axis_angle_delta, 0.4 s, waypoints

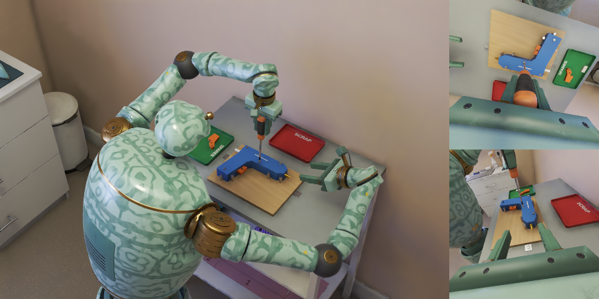R 568 -163 119, -25 88 -41, 96 27 -1, 56. L 520 15 204, 0 0 -100, -29 96 0, 29. Base. Camera -445 -1040 1514, 43 56 -70, 79 -61 0

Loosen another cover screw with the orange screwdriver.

right position: 0.0 0.0 0.0
left position: -0.1 -0.2 -0.1; rotation: -0.01 0.01 -1.00 54.8; gripper: 0.0
base: 0.0 0.0 0.0
